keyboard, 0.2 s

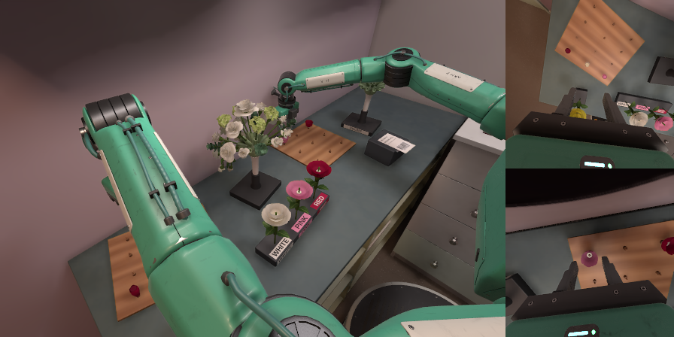R 117 612 946, 0 100 0, 71 0 70, 47. L -204 403 339, 0 100 1, 61 -1 79, 53. Base. Camera 687, -2 65 76, 100 3 0

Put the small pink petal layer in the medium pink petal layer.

-
